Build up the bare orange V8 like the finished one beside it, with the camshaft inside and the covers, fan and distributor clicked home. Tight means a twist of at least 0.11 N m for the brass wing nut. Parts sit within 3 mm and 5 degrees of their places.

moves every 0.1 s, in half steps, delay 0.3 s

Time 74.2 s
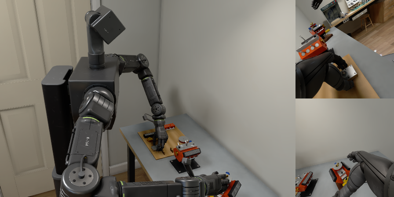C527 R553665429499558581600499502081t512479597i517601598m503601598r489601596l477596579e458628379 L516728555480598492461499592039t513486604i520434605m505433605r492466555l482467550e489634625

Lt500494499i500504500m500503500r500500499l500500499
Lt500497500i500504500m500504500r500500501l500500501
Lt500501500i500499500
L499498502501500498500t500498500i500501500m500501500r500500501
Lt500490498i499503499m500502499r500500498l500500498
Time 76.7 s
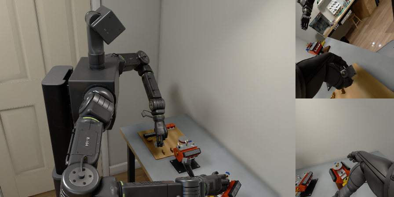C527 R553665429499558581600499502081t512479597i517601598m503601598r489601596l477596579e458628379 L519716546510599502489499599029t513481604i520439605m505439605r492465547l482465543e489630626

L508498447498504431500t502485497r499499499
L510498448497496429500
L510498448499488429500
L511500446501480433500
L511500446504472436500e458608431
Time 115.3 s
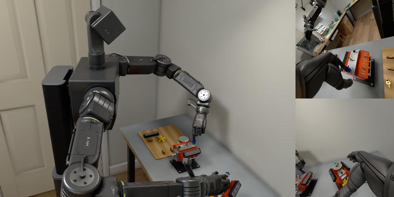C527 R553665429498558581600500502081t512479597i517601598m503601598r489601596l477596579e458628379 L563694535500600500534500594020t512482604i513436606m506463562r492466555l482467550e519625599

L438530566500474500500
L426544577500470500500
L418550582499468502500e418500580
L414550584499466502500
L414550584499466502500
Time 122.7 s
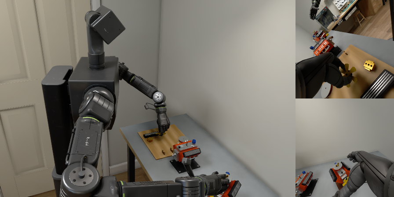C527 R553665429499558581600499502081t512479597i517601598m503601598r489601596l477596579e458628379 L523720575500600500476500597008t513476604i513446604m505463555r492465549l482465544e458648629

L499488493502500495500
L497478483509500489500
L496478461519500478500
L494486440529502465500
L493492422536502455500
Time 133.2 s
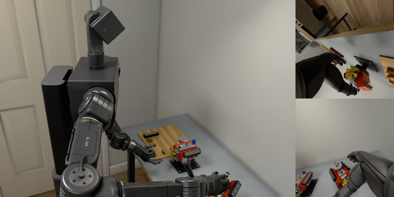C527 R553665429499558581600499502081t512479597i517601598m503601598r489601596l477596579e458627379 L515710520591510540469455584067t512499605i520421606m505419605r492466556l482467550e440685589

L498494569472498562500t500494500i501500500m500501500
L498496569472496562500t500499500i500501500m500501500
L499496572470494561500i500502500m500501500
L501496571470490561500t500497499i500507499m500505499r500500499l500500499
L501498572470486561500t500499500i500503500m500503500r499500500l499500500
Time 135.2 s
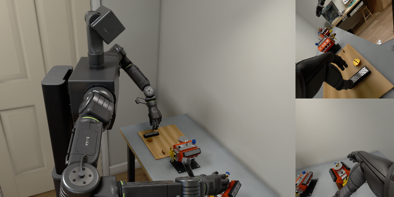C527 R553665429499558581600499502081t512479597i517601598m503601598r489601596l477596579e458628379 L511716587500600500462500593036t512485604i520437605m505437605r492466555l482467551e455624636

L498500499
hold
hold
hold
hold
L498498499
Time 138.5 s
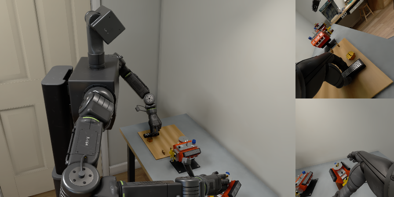C527 R553665429499558581600499502081t512479597i517601598m503601598r489601596l477596579e458628379 L512728587500600500461500592020t513476604i520444606m505443605r492466554l482467549e455636634

L498468499
L498484499r500500498l500500498
hold
L497498501
Lr500499498l500499499
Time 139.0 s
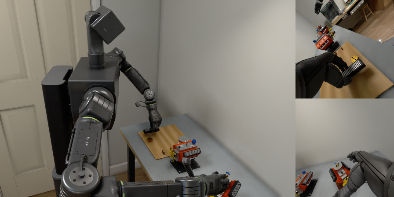C527 R553665429499558581600499502081t512479597i517601598m503601598r489601596l477596579e458628379 L512720587500600501461500592020t513476604i520444605m505444605r492467551l483467546e455629636

L498496499
L502488496498500499500
L507476490495500496500
L520468474485498493500r499499499l500499499
L535466456476498489500
L548468441467498485500
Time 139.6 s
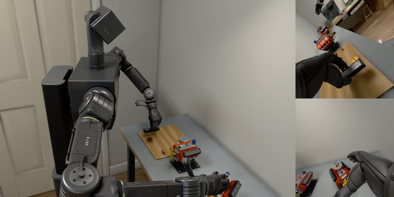C527 R553665429499558581600499502081t512479597i517601598m503601598r489601596l477596579e458628379 L512719587500600500461500592020t513476604i520444605m505444605r492466548l482466544e455628636

L555468430463498484500
L558466425460498482500
L559466426460498482500
L559466426460498482500
L559468426460498482500
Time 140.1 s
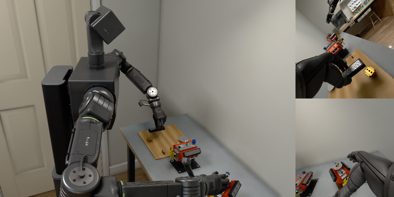C527 R553665429499558581600499502081t512479597i517601598m503601598r489601596l477596579e458628379 L520712577508598483461519590020t513476604i520444605m505444605r491465547l482465543e455633635

L559468426460498482500
L559468426460498482500e519588447
L558470425460498482500
L554472428463498484500
L543484438471498487500
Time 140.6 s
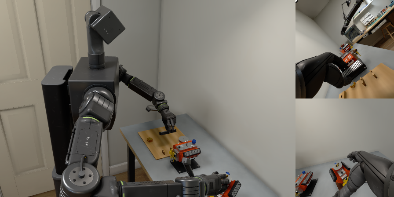C527 R553665429499558581600499502081t512479597i517601598m503601598r489601596l477596579e458628379 L534705559520587454464550579020t513476604i520444605m505444605r491465547l482465543e457652627

L531498450480498491500
L520512465
L511516476
L504512486
hold
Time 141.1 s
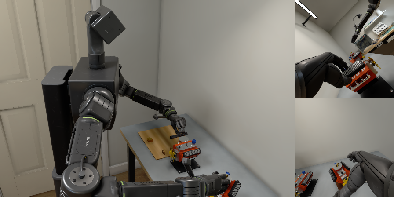C527 R553665429499558581600499502081t512479597i517601598m503601598r489601596l477596579e458628379 L546700544529570435470572563020t513476604i520444605m505444605r491465547l482465543e462668614

hold
L499500502
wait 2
L498504504
L500506504498498499500
L502508501
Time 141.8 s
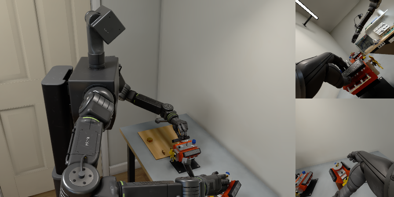C527 R553665429499558581600499502081t512479597i517601598m503601598r489601596l477596579e458628379 L547702540530569434471573562020t513476604i520444605m505444605r491465547l482465543e463671611

L502508496
L502508495t502490498m499506498r500499499
L501508494
hold
hold
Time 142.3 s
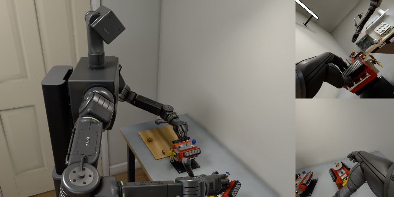C527 R553665429499558581600499502081t512479597i517601598m503601598r489601596l477596579e458628379 L548704540531568433470573561020t513476604i520444605m505444605r491465547l482465543e463672610

L500502500
hold
hold
Lt501495499i500503499m500503499
Lt499500500i500501500m500501500
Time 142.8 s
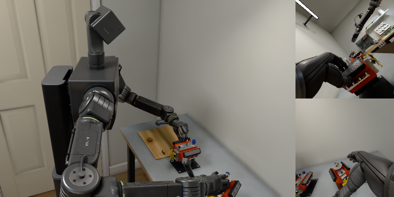C527 R553665429499558581600499502081t512479597i517601598m503601598r489601596l477596579e458627379 L548704539531568433470573561020t513476604i519444605m504444605r491464547l482465543e464673609

Lt500501500i500499500m500499500
hold
Lt500501500i500499500m500499500
Lt500502500i500499500m500499500
L497494507t500507500i500493500m500493500r500500501l500500501
L494488513m500493500r500502505l501502502
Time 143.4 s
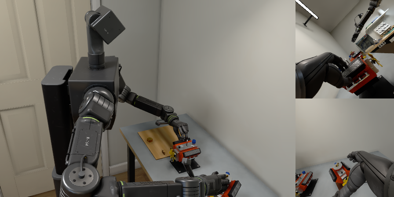C527 R553665429499558581600499502081t512479597i517601598m503601598r489601596l477596579e458628379 L548704539531568434470573561023t513478604i520443605m504442605r491464547l482465543e464673609

L491482516i500495500m501495500r500501504l500501504
L491482516t500496500i500505500m501504500r500501507l500502506e496484518
L491490511502500501500t500494500i500512500m501511500
L490498507m500511500
L489504504501502503500t500495500m500505500
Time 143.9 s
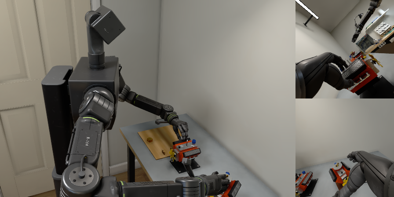C527 R553665429499558581600499502081t512479597i517601598m503601598r489601596l477596579e458628379 L548703541531568434470573561036t513484604i520436606m505436605r492466550l482467545e463672610

L490504502501502503500t500496500m500503500
L490506502t500496500
L490506502504500502500t500500499
L489506504504500502500t500495499i500503499m500504499r500500499
L490506502503502503500t500499500i501500500m500501500r500500501
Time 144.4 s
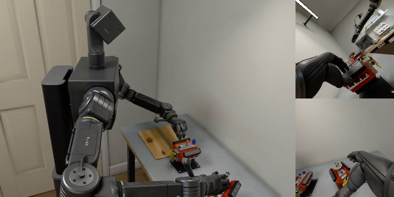C527 R553665429499558581600499502081t512479597i517601598m503601598r489601596l477596579e458627379 L546702542530569434470572562017t513477604i520448606m505446605r492466555l482468550e462670613

L495510498i500499500
L500514489r500500501
L505516485500500500500m500499500
L506520483
L506524481m500498501
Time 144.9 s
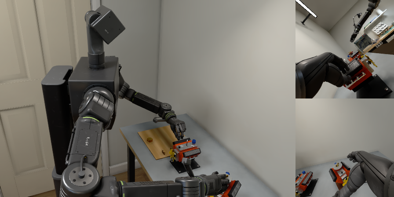C527 R553665429499558581600499502081t512479597i517601598m503601598r489601596l477596579e458627379 L544704542528571435469570564012t513474604i520449605m506449605r492466556l482468550e462669613

L509526480m500497501
hold
Lm500497502
Li500499502
Lm500496503
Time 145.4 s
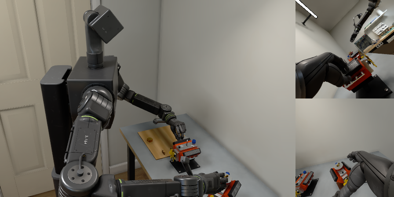C527 R552664430499558581600499502081t512479597i517601598m503601598r489601596l477596579e458627379 L545705542528570434469572563013t513474604i520449604m505449604r492466556l482468550e463671611

hold
L507524484i501497502m500495503
L506518487i501497502
L502510495m500494503
L500502500i501497502
L498494505i501497502
L492484514m501495502
L486474522t500502500i500494501m501493501
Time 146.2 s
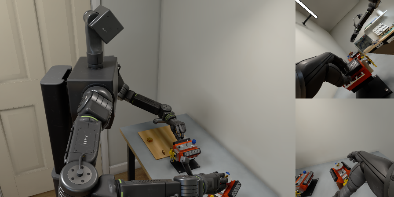C527 R552664430499558581600499502081t512479597i517601598m503601598r489601596l477596579e458627379 L544705542528570434469572563013t513474604i520448605m505449605r492466556l482468550e462671611

L475474532507498503500t500508500i499493499m500493499
L464484537515496506500t500512500i499490498m500491498e479448548
L449500545525492513500m500494498e475424561
L433514551535490520500
L418526557543486526500m500499500
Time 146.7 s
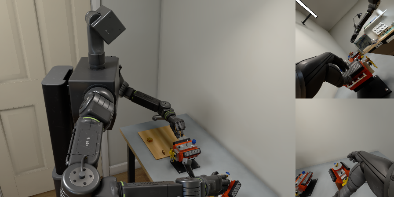C527 R553665429499558581600499502081t512479597i517601598m503601598r489601596l477596579e458628379 L543701545527572436468570564022t513476604i520443607m506441607r492466556l482468550e460667616

L410532559549486528500
L416530557547486527500
L424524552542488523500
L430522550539488522500
L429524547538488523500
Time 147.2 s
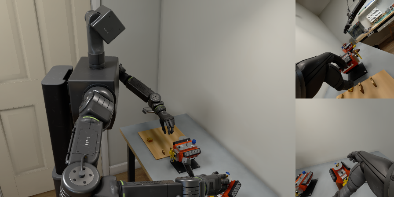C527 R553665429499558581600499502081t512479597i517601598m503601598r489601596l477596579e458627379 L528705557520590460453544577039t513486604i520435605m506435605r492466556l482468550e455645631

L433526547537488521500
L448532538530490516500
L467536525521492512500
L484538512
L493534506
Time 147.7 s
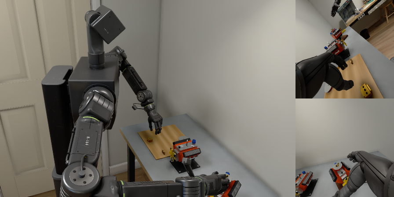C527 R553665429499558581600499502081t512479597i517601598m503601598r489601596l477596579e458627379 L511712569505599491441510580039t513486604i520435605m506435605r492466556l482468550e456626636

L497524501502500501500
hold
hold
hold
L497502501
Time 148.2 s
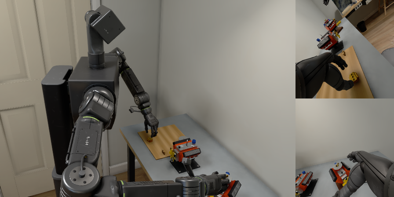C527 R553665429499558581600499502081t512479597i517601598m503601598r489601596l477596579e458627379 L507719573500600500438500579039t513486604i520435605m506435605r492466556l482468550e455629635

L497514501
L497530503499502497500
L497542503
L497542501t500499500i500501500m500502500
L497530501t500495500i500502500r500500499
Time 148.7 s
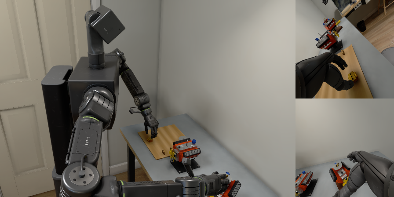C527 R553665429499558581600499502081t512479597i517601598m503601598r489601596l477596579e458627379 L507721573500600500438500579039t513486604i520435605m506435605r492466556l482468550e455630635

L499516502t500498500r500501500
L499506502t500498500i500501500m500501500
L497504501t500494499i500503500m500504499r500500499l501499499
Lt500497500i500504500m500504500r500499500l501500500
Lt500497500i500502500m500502500r500500499
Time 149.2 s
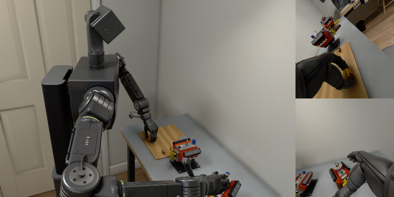C527 R553665429499558581600499502081t512479597i517601598m503601598r489601596l477596579e458627379 L507728573501600500439501579034t513483604i520437605m506437605r492466555l482468550e455636634

Lt500501500i500501500m500501500r500500501l500500501
Lt500499500
Lt500495499i500503499m500503499r500500499l500499499
Lt500497500i500504500m500504500r500500499l500499500
Lt500497500r500500499l501500500
Lt500501500i500498500m500499500r500500501l500500501
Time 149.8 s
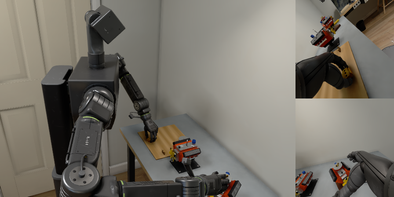C527 R553665429499558581600499502081t512479597i517601598m503601598r489601596l477596579e458627379 L507728573501600500439500579027t513480604i520440605m506440605r492466556l482467550e455636634

Lt500495499i500499500m500500499r500500499l500500499
L498496499t501490498i500502499m499503499r500500498l500500498
L498482499t501489498i500505500m499505499
L498466499i499506499m500506499r500500498l501500498
L499454502m500507498r500500498l501500498
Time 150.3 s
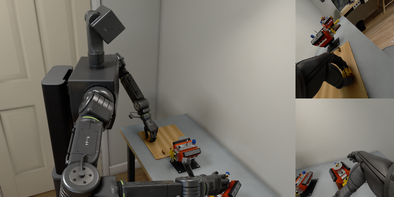C527 R553665429499558581600499502081t512479597i517601598m503601598r489601596l477596579e458627379 L507728573501600500439500579024t513478604i520441605m506441605r492466555l482467549e455636634

L500454500t500490497i499506498m500507498r500500498
L498466499i500506499r500500498l500500498
Lr500500498l500500498
hold
Lr500500498l500500498
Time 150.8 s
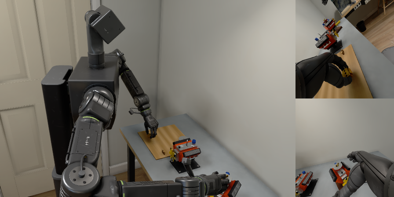C527 R553665429499558581600499502081t512479597i517601598m503601598r489601596l477596579e458627379 L507721573501600500439500579022t513477604i519442605m505443605r492466552l483467547e455631635

hold
L498498499
L502488496i499505499r500499499l500499499
L509474491501502498500
L525462474501504498500
L542456455500508500500
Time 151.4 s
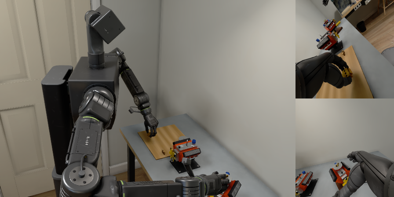C527 R553665429499558581600499502081t512479597i517601598m503601598r489601596l477596579e458627379 L507719573501600500439500579022t513477604i520442605m505443605r492467549l482467544e455629635

L556452438500510500500r499499499l500499499
L562450429500512500500
L565450428498512499500
L566450426498512499500
L565448428498512499500
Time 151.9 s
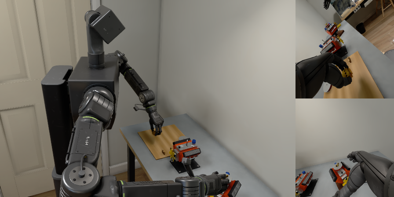C527 R553665429499558581600499502081t512479597i517601598m503601598r489601596l477596579e458627379 L515711564501600500443500582022t513477604i520442605m505443605r492465548l482465543e458633634

L566448426498512499500
L566448426498512499500
L566450426498512499500
L565450428498512499500
L565450428498512499500
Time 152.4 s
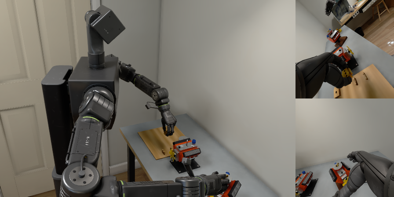C527 R553665429499558581600499502081t512479597i517601598m503601598r489601596l477596579e458627379 L530700548501600499451501587022t513477604i520442605m505443605r491465547l482465542e470649627

L564450430498512499500
L561456433498512499500
L550472446500510500500
L536490459
L519510478499504497500
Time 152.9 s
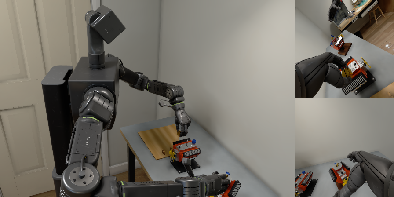C527 R553665429499558581600499502081t512479597i517601598m503601598r489601596l477596579e458627379 L545689532500600498459502591022t513477604i520442605m505443605r491465547l482465542e489657613

L506520492
L499518502
hold
hold
hold
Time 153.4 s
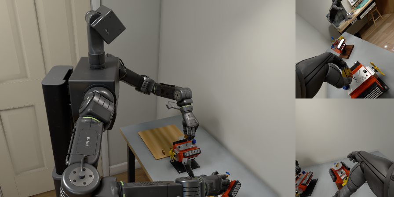C527 R553665429499558581600499502081t512479597i517601598m503601598r489601596l477596579e458627379 L551689525501600498463502593022t513477604i520442605m505443605r491465547l482465542e498659604

hold
L500504504499498502500
L499508506497498501500
L500512504497498501500
L498514504
L499514502
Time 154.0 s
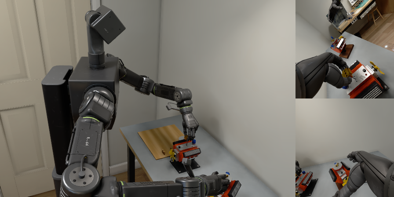C527 R553665429499558581600499502081t512479597i517601598m503601598r489601596l477596579e458627379 L551690525501600498463502593022t513477604i520442605m505443605r491465547l482465542e497659604

L499512502
L497508501
hold
hold
hold
